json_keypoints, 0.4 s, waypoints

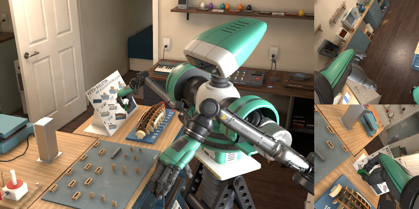R 118 -699 230, -15 -22 -96, 85 -53 0, 8, tips 15 33 124, 24 56 126, 6 58 125, -10 43 55, -22 42 50. L 370 335 486, -1 0 -100, -99 -16 1, 96, tips 15 12 123, 21 -106 124, 4 -106 125, -12 -107 122, -28 -104 102. Base. Camera 740 1032 1074, -39 -82 -42, -90 43 -1
{"right": {"points": [135.2, -672.3, 345.9, 105.8, -691.4, 230.2, 129.8, -706.6, 230.1], "thumb": [14.8, 33.4, 124.3], "index": [23.6, 55.7, 126.2], "middle": [6.3, 58.0, 125.1], "ring": [-9.9, 42.9, 55.4], "little": [-22.1, 41.5, 50.5]}, "left": {"points": [370.4, 335.0, 606.0, 312.5, 325.7, 486.4, 426.9, 344.6, 485.7], "thumb": [15.1, 12.1, 123.1], "index": [21.1, -105.7, 124.2], "middle": [4.0, -106.2, 125.3], "ring": [-12.5, -106.9, 121.5], "little": [-28.1, -104.4, 102.2]}, "base": [0.0, 0.0, 0.000]}

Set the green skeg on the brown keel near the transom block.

{"right": {"points": [26.7, -691.3, 357.2, -4.0, -707.4, 241.9, 10.3, -721.4, 241.8], "thumb": [16.8, 45.4, 121.3], "index": [21.6, 45.7, 122.2], "middle": [6.1, 54.7, 123.7], "ring": [-10.0, 43.1, 55.2], "little": [-21.7, 41.5, 50.4]}, "left": {"points": [370.7, 335.0, 605.9, 312.7, 325.8, 486.2, 427.2, 344.6, 485.5]}, "base": [0.0, -0.1, 0.000]}
